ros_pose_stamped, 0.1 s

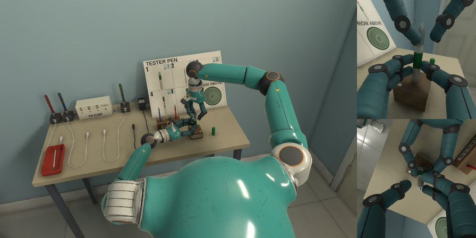R 560 -63 127, 0 -1 -100, 81 59 0, 17, tips 0 -17 145, 12 17 146, -12 16 146. L 566 -52 71, 34 -94 -5, -94 -34 0, 8, tips 0 14 145, 12 -11 147, -12 -12 146. Base. Camera -361 136 863, 78 -10 -62, -17 -98 -6
right_pose: {position: {x: 0.5604, y: -0.0635, z: 0.1267}, orientation: {x: 0.455, y: 0.891, z: -0.004, w: 0.003}}
right_gripper: {position: 0.0168}
right_thumb: {thumb_x: 0.0000, thumb_y: -0.0174, thumb_z: 0.1453}
right_index: {index_x: 0.0115, index_y: 0.0166, index_z: 0.1464}
right_middle: {middle_x: -0.0115, middle_y: 0.0165, middle_z: 0.1465}
left_pose: {position: {x: 0.5662, y: -0.0524, z: 0.0712}, orientation: {x: 0.595, y: -0.416, z: 0.563, w: 0.396}}
left_gripper: {position: 0.0082}
left_thumb: {thumb_x: 0.0000, thumb_y: 0.0139, thumb_z: 0.1453}
left_index: {index_x: 0.0115, index_y: -0.0108, index_z: 0.1467}
left_middle: {middle_x: -0.0115, middle_y: -0.0121, middle_z: 0.1461}
base: {forward: 0.0000, left: 0.0000, turn_left: 0.000}

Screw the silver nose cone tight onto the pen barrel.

right_pose: {position: {x: 0.5607, y: -0.0632, z: 0.1267}, orientation: {x: 0.456, y: 0.890, z: -0.004, w: 0.003}}
right_gripper: {position: 0.0091}
right_thumb: {thumb_x: 0.0000, thumb_y: -0.0128, thumb_z: 0.1453}
right_index: {index_x: 0.0115, index_y: 0.0126, index_z: 0.1464}
right_middle: {middle_x: -0.0115, middle_y: 0.0120, middle_z: 0.1465}
left_pose: {position: {x: 0.5661, y: -0.0523, z: 0.0712}, orientation: {x: 0.595, y: -0.416, z: 0.563, w: 0.396}}
left_gripper: {position: 0.0000}
left_thumb: {thumb_x: 0.0000, thumb_y: -0.0009, thumb_z: 0.1389}
left_index: {index_x: 0.0115, index_y: 0.0015, index_z: 0.1414}
left_middle: {middle_x: -0.0115, middle_y: -0.0021, middle_z: 0.1419}
base: {forward: 0.0000, left: 0.0001, turn_left: 0.000}
